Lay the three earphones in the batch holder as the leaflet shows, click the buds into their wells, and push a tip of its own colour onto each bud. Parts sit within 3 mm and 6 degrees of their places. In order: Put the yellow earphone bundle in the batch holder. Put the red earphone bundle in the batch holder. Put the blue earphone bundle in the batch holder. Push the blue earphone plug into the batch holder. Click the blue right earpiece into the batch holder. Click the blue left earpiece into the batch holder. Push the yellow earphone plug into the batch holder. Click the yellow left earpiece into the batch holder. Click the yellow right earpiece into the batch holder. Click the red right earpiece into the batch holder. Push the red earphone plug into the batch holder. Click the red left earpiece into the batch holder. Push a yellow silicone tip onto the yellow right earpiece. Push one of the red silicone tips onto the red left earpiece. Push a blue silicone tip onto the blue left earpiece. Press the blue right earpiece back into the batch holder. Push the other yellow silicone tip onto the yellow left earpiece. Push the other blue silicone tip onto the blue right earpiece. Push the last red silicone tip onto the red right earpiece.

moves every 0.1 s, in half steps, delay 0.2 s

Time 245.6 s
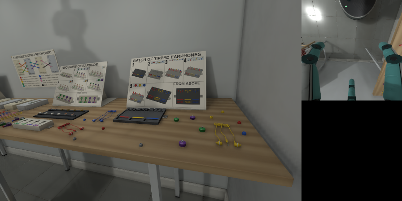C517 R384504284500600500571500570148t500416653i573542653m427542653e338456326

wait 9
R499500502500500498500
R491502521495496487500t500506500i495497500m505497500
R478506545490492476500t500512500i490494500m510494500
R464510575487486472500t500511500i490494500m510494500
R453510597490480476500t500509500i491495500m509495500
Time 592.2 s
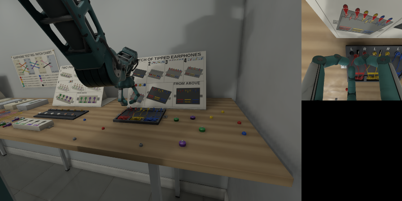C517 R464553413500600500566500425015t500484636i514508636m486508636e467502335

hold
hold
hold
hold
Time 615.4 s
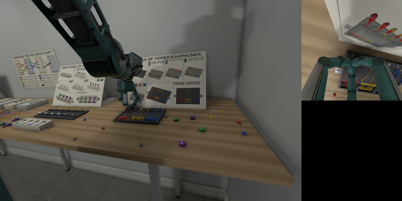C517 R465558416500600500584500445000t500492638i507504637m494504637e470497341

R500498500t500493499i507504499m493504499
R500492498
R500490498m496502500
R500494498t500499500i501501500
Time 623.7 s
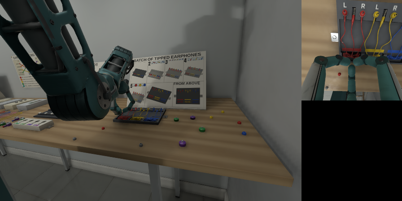C517 R461553388500600501569500428009t500487637i512507637m489506637e465514313

R499494496498504500500
hold
R500502500500500500500
hold
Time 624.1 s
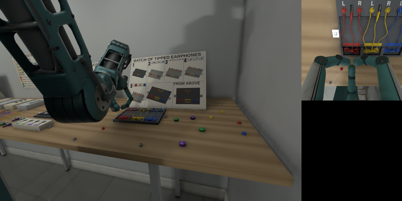C517 R460549386500600500566500425009t500487637i512507637m489506637e464515311

hold
hold
R505518513487512505500t500498500i502501500m498501500
R508536525474524511500
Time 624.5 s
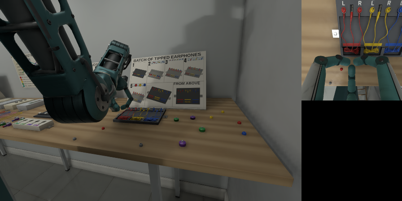C517 R460550386500600500566500425009t500487637i512507637m489506637e464515311

R509544527474526511500
R506542517482520509500
R504534507491510504500
R500524502
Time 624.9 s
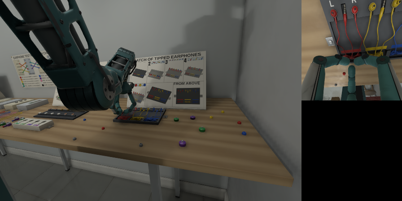C517 R461557390493599485555492417013t500485637i513508637m487507637e466512319

R500514500
R500506500502498500500
R500502500502488500500t500499500
R500502500500478500500
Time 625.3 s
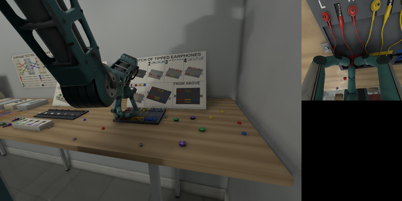C517 R461561390491598483553490416014t500485637i513508637m487508637e466511321

R498502500500474500500t500499500
R498502500500472500500
R498502500500472500500
R500502500500474500500
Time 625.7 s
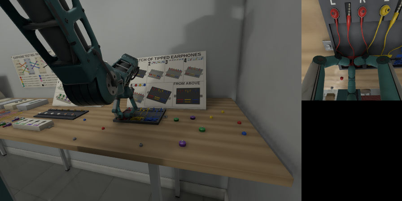C517 R461561391494598482567491426014t500485636i513508637m487508636e467510323

R500502498500482500500
hold
Rt500499501
hold
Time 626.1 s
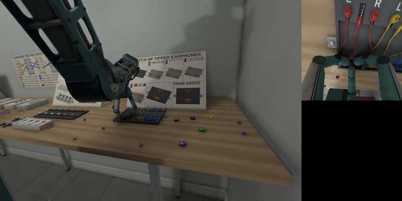C517 R461561391496598482576491435014t500485636i513508637m487508637e467509325

R500498500
R500496500
R500488500t500499501
R500482500
R500486500t500501500
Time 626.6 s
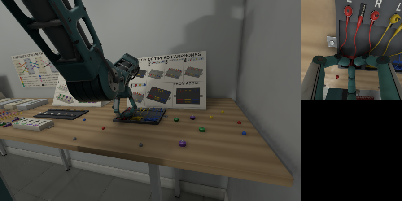C517 R461561391496598482576491436014t500484637i513508637m487508637e467509325

hold
hold
hold
hold
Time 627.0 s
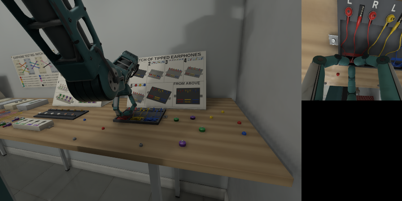C517 R461558390496598482576491435014t500485637i513508637m487508637e467509325

R498476492510506498500t500501499i498499499m502499499
R496454483519514493500t500504497i494497496m506497496
R494454475525518492500t500501499i498499499m502499499
R494468475523518494500t500504498i495497497m505497497
R496484483516512498500t500500501i500500501m500500501
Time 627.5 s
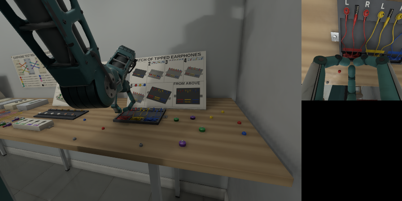C517 R461553389498600491571495430008t500487635i510506635m490506635e466511320

Rt500502499i496498498m504498498
Rt500498502i503501502m497502502
hold
hold
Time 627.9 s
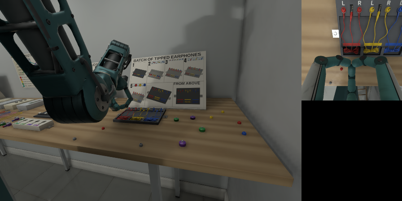C517 R460549386500600500566500425003t500489635i508505634m492505634e464515311

hold
R501528512500506500500
R504554522500512500500
R503560518
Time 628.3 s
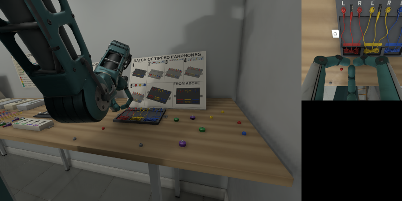C517 R460550386500600500566500425009t500487636i511506636m489506636e464515311

R502546510
R500526502502502500500
R500508498502500500500
R501502498500490500500m500500501
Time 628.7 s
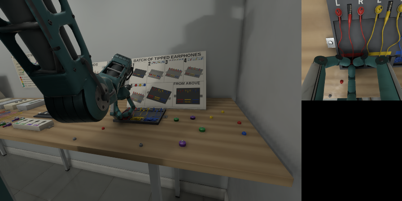C517 R461561390500600500562500421009t500487636i511506636m489507636e464515311

R504502499500480500500
R504502501500476500500t500500501
R504502501500478498500
R504502501500486498500
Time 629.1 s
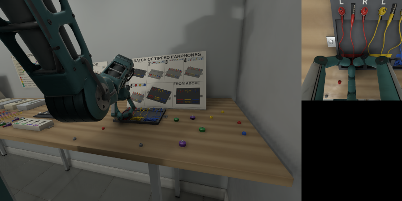C517 R461561390500600501569501427009t500487636i511506636m488507636e464514312

hold
R502502500500506500500m501500500
R502502500500512500500t500499501
R500500500
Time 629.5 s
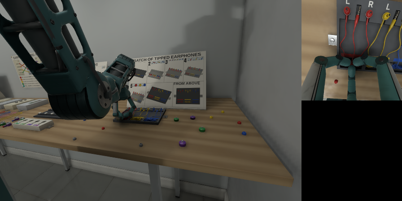C517 R461561390500600500574500433009t500488636i511506636m489507636e465514313

R500496500
R500488500t500499501
R500482500
R500486500
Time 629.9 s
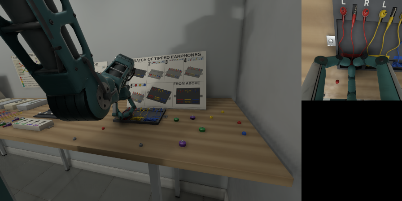C517 R462561390500600500571500429009t500487637i511506636m489506636e465514312

Rt500500499
hold
hold
R497478495500504500500
R495456489500506500500
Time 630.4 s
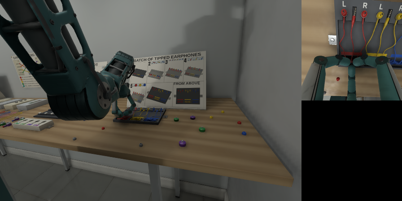C517 R462558390501600500571500429009t500487636i511506636m489506636e465514313

R494454483500508500500
R494466483498508500500
R495484489
hold
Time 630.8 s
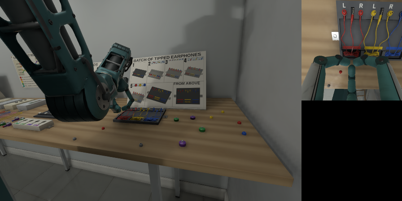C517 R461551387500600501568500426009t500487636i511506636m489506636e464514312

R500500498
hold
hold
hold
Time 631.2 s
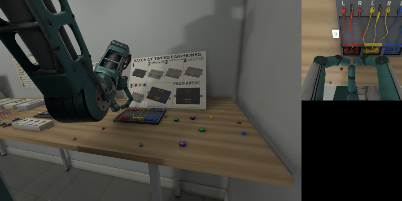C517 R460549386500600500567500425009t500487636i511506636m489506636e464515312

R502530508508506498500
R503558514515512496500
R502562510513510495500
R501546506507506496500
R499526502504502499500
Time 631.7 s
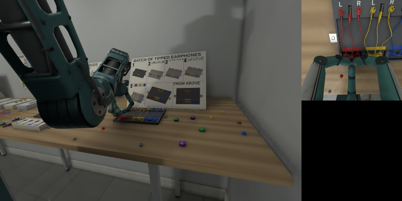C517 R461557388502600506563503422009t500487636i511506636m489506636e463516308

hold
R500500500t500500501
R500496500i500500501m499501502
R500488500
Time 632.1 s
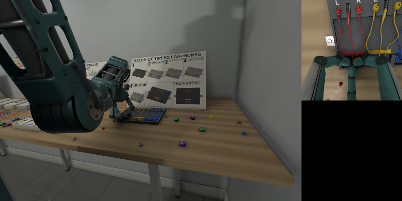C517 R461561389503600508562504421008t500487636i511506636m490506635e463516306

R500484500
R500486500
R500494500
hold
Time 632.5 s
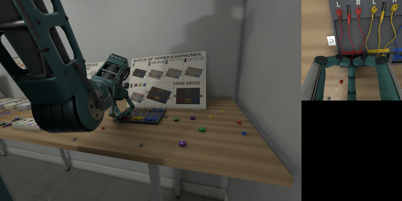C517 R460559389503600508562504421009t500487637i511506637m489506637e463516306

Rm500500499
R500496500
R501478496496496501500
R500460492490492502500
R499456490489492505500
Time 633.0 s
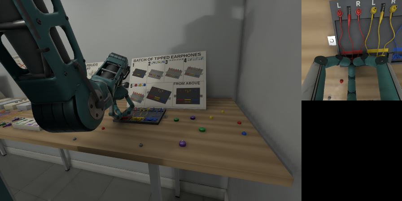C517 R460558389503600508562504421009t500487637i511506637m489506636e463516306

R498466492489492505500
R499482494
R500492498
hold
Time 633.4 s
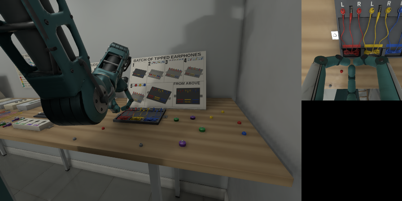C517 R460551386500600502566501425009t500487637i511506637m489506636e464515311

hold
hold
R506508531504500499500t500503500i497498500m502499501
R512516563512500497500t500505500i495497500m504498501
R515520581517500494500t500505499m504498500
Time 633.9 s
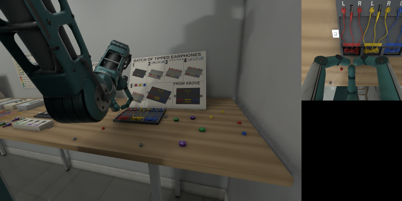C517 R460549386500600500566500425009t500487637i511506637m489506636e464515311

R515522583519500493500t500505499i495497499m505497499
R514524577517500494500t500502499i497498498m503498498
R513530565515500496500t500503498i496498497m504498497
R509534541
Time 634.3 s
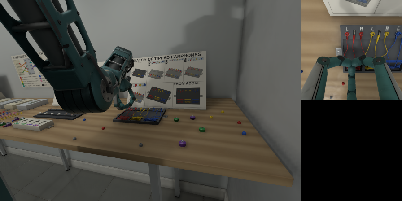C517 R463553401503599510566505425000t500492637i507504637m492504637e465512319

R504534517506500499500
R509522504
R513510495
R519502493t500507495i490494492m510494492
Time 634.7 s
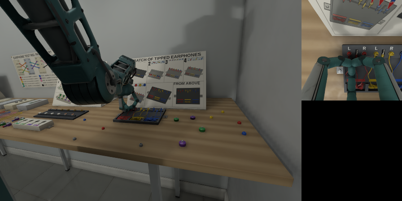C517 R465560411505599516567509426000t500492636i507504637m492504637e465510323

R517502494t500512492i484491486m516491486
R512496497t500514489i481489482m519489482
R504488499
hold
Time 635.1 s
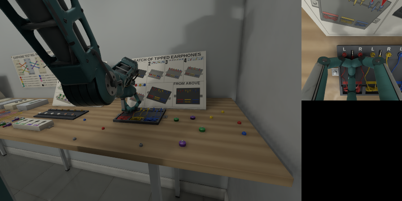C517 R468561410506598517567509426000t500493635i506503636m494504636e466510322

hold
hold
hold
R500482502490500502500t500509492i486492487m514492487
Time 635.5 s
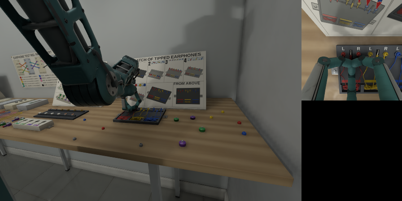C517 R468560410506598517567509426000t500494635i506503636m494504636e467510322

R500466502481500507500t500505495i491495492m509495492
R499466502477500508500t500501499i496498497m504498497
R498480499477500508500t500499500i499499499m501499499
R498488499485500504500
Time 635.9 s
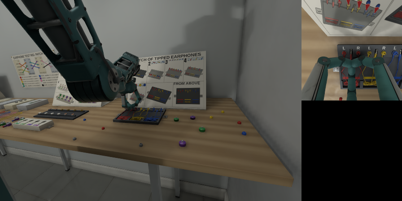C517 R468556410504599511566506425000t500493635i506503636m494504636e467508326

hold
Rm502499498
hold
hold
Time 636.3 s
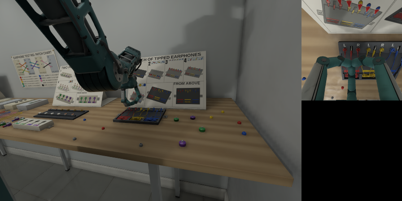C517 R468553409500600500566500425000t500492636i507504636m493504637e469505332

R504514517519500495500
R508528531534500489500
R506534523527500491500
R502530510
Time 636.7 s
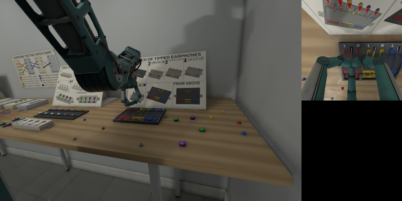C517 R468554411501600505566502425000t500492636i507504636m493504637e468505330

R500520502504500499500
hold
R500498498t500506496i492495493m509495492
R500492498t500511492i486492486m515491486
